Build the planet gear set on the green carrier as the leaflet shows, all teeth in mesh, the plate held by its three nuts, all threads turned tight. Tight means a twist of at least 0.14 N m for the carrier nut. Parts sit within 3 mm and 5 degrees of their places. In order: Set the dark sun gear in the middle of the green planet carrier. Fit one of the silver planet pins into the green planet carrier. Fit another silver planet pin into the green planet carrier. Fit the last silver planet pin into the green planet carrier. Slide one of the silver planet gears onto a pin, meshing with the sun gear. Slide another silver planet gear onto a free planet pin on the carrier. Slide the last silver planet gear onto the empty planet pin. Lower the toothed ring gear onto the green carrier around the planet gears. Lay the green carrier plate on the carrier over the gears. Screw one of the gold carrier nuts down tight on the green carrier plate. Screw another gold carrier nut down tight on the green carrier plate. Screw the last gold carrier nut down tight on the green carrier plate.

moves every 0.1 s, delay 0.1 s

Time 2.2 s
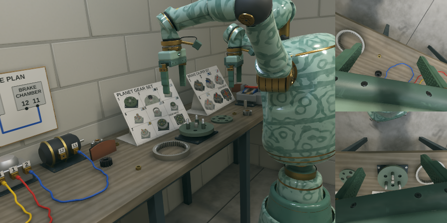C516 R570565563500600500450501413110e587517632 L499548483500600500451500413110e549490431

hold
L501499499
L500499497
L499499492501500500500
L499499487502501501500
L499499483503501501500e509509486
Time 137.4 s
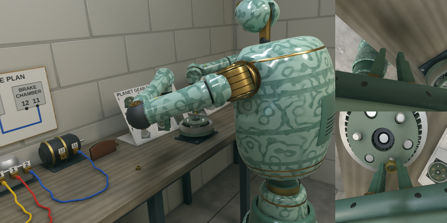C516 R528610610500600500406500533021e598547627 L489603536500600500513500599022e469563467

R501506500
R501506500500503500500
R501505500500521500500
R501502500500541500500
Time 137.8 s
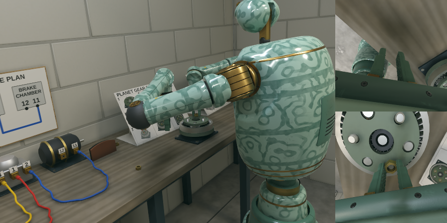C516 R528613610500600500408500538022e598549627 L488603535500600500513500599022e469563467

R501502500500551500500
R501502500500552500500
R502502500500552501500
R502502500501553501500
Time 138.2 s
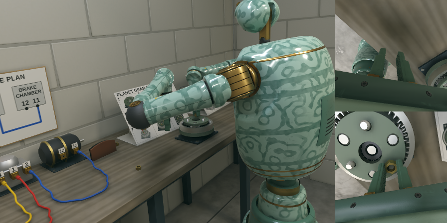C516 R528613610500600500457500590021e598552627 L489603535500600500513500599022e469563467

R502502500501553500500
R502502499500552500500
R502502499500553500500
R502502499500553500500e500516497
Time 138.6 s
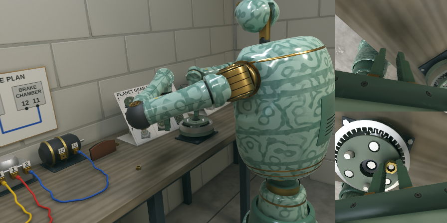C516 R528613610500600501532500595021e599557626 L488603536500600500513500599022e469563467

R502502499500552500500
R502502499500552500500
R502502499500552500500e501507498
R502502499500553500500
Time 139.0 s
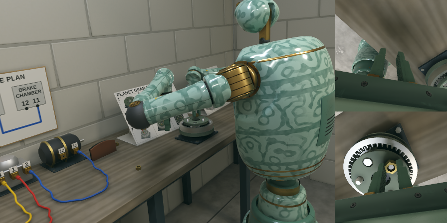C516 R528613611500600501589500545021e599562625 L489603536500600500513500599022e469563467

R502502499500553500500e500503499
R502502499500552500500e500499500
R502502499500552500500
R502502499500552500500e500502500
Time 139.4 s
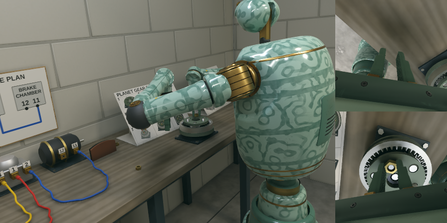C516 R528613611500600500595500470021e599563625 L489603536500600500513500599022e469563467

R502502499500553500500e500499501
R502502499500552500500
R502502499500552500500
R502502499500549500500
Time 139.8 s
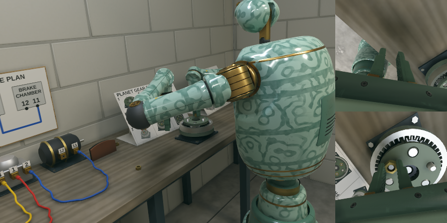C516 R528613610500600500547500412021e599564625 L488603535500600500513500599022e469563467

R502501499500531500500
R502501499500512500500
hold
hold
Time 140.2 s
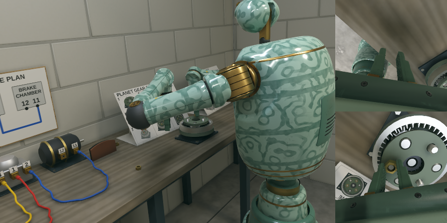C516 R528613610500600500511500401021e599567624 L488603535500600500513500599022e469563467

R502501499500500500512
hold
hold
R500500499
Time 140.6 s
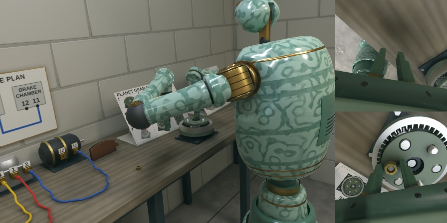C516 R529613610500600500511500401033e599567624 L489603536500600500513500599022e469563467

R500500499500496500500
R500499500500477500500
R500499500500458500500
R500499500500448499500
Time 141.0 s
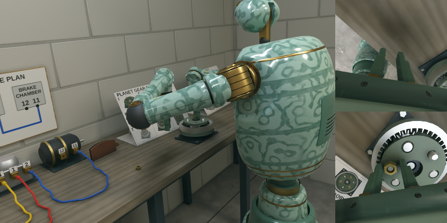C516 R528613610500600500534500406033e599566624 L489603536500600500513500599022e469563467

R500499500500446499500
R500499500500446500500
R501499500499447500500
R501499500499446500500
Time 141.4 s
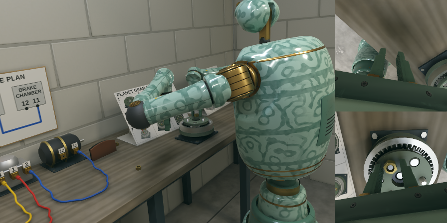C516 R528613610500600500591500459033e599560626 L489603536500600500513500599022e469563467

R500499500500447500500
R500499500500447500500
R500499500500447500500
R500499500500446500500
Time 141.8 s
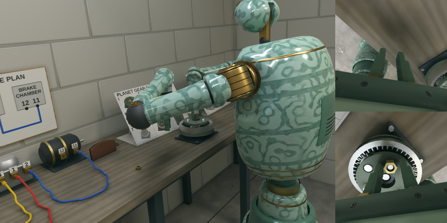C516 R528613610500600500593500536033e598555627 L489603535500600500513500599022e469563467

R500499500500446499500
R500499500500447499500
R500500499500447500500
R500500499499445500500
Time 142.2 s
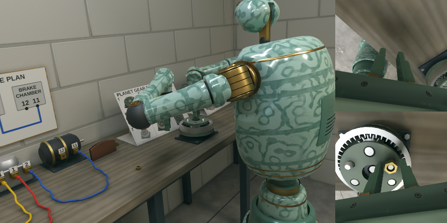C516 R528613610500600501538499592033e598549627 L489603536500600500513500599022e469563467

R501499500500446499500
R500499500500447500500
R500499500500447500500
R501499500500446499500
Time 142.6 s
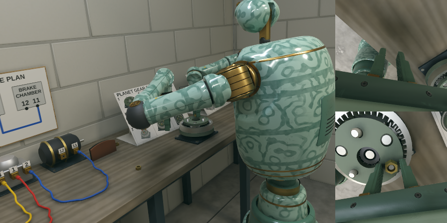C516 R528613610500600501460499591033e597545627 L489603535500600500513500599022e469563467

R500499500500446499500
R500499500499447499500
R501500500499447499500
R500499500500446500500
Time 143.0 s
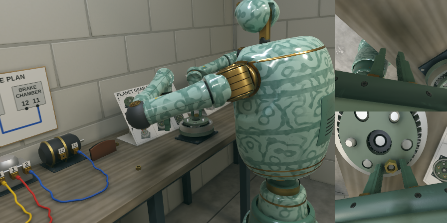C516 R528613610500600500406500535033e596541627 L489603536500600500513500599022e469563467

R500499499500446500500
R500499499500446499500
R500499500500449499500
R501500500500468500500
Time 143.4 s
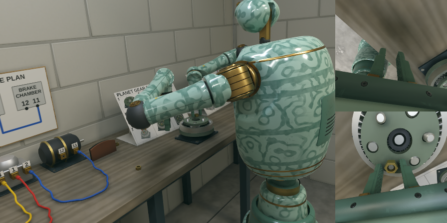C516 R528613610500600500410500456033e596538626 L489603536500600500513500599022e469563467

hold
hold
hold
R500499500500500500466
hold
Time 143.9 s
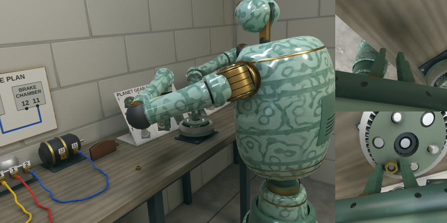C516 R528613610500600500420500441033e596537626 L489603536500600500513500599022e469563467

hold
hold
R501499500500504500500
R501500500500522500500
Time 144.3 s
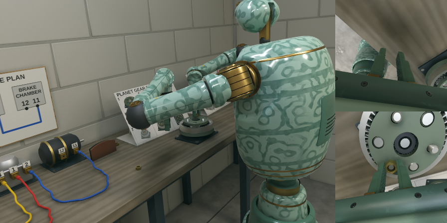C516 R528613610500600500419500441021e595537626 L489603535500600500513500599022e469563467

R501500500500542500500
R501500500500551500500
R501500500500552501500
R501500500500553501500
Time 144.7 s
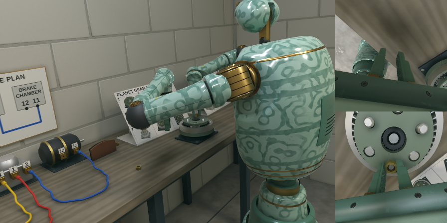C516 R528613610500600500400500498021e596539626 L488603535500600500513500599022e469563467

R501500500500553501500e504511502
R501500500500553501500
R501500500500553501500
R501500500501553501500
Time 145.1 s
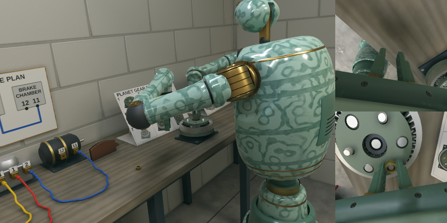C516 R528613610500600500428500569021e597543627 L488603535500600500513500599022e469563467

R501500500501553501500
R501500500500553501500
R501500500500553500500
R501500500501553500500
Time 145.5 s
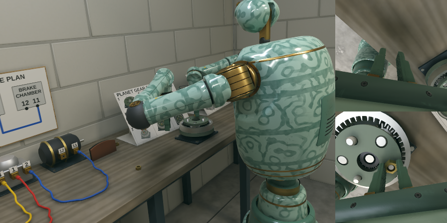C516 R528613610500600500499500600022e598546627 L488603535500600500513500599022e469563467

R501500500501552501500
R501500500500553500500
R501500500500553500500
R501500500501553500500
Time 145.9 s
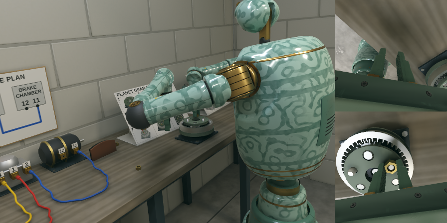C516 R528613610500600500570500571022e598550627 L488603535500600500513500599022e469563467

R501500500501553500500
R501501499501552500500
R502501499501552500500
R502501499500552501500
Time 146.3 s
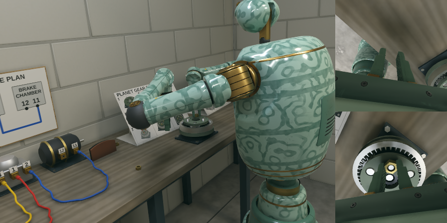C516 R528613610501600500600499500022e598555626 L489603536500600500513500599022e469563467

R502501499500553500500
R502501499500553500500e502516497
R502501499500553500500
R502501499500553500500
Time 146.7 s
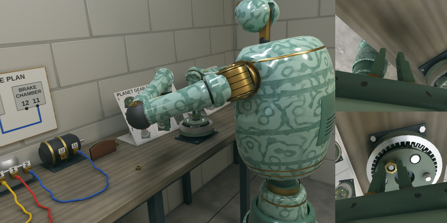C516 R528613610500600500571500429022e599560626 L488603536500600500513500599022e469563467

R502501499500553500500
R502501499500553500500
R502501499500549500500
R502501499500531500500
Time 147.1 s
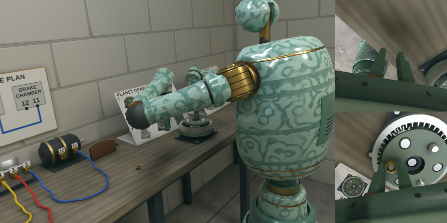C516 R528613610500600500500500400021e599566624 L488603535500600500513500599022e469563467

hold
hold
R502501499500500500500
hold
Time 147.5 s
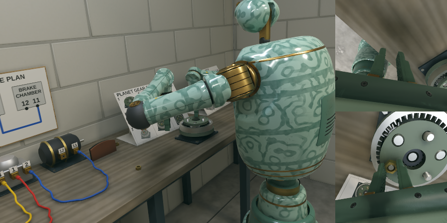C516 R528613610500600500481500402021e599568623 L488603535500600500513500599022e469563467

hold
R502501499500499500512
hold
R501500499
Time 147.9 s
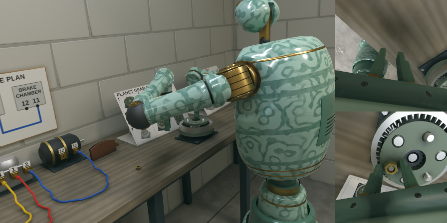C516 R528614610500600500481500402033e599568623 L489603536500600500513500599022e469563467

hold
R500499499500496500500
R500499500500477500500
R500499500500457500500
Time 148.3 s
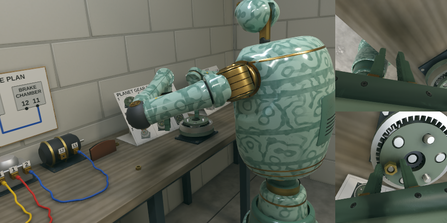C516 R528614610500600500488500401033e599568623 L489603536500600500513500599022e469563467

R500499500500449499500
R500499500500447499500
R500499500500446500500
R501499499499447500500
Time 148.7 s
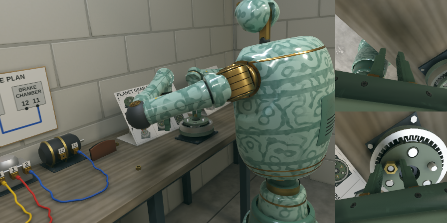C516 R528614610501600500560500420033e598563625 L489603536500600500513500599022e469563467

R501499500499446500500
R500499500500446500500
R500499500500447500500
R500499500500446500500
